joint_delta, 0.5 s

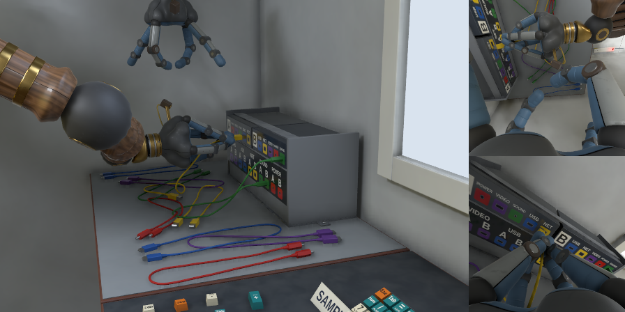R joints 9 61 -108 88 -33 -86 -151, 798 155 963, 100 5 3, 5 -98 -21, 0, tips 0 5 176, -7 17 174, -18 -3 171, -2 -16 174. L joints -54 93 80 103 -96 -99 -10, 674 207 1139, 0 0 -100, -76 -65 0, 23, tips 0 21 163, 146 0 157, 0 -21 162, -146 0 158. Torso joints 345. Base. Camera 460 -1056 1209, 27 93 -23, 96 -29 -3

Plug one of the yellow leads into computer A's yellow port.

R495500503484501511506500t500508495i487483492m518491495r512515493 L501500500499500500501500t500500500i500500500m500500500r500500500 B500500500
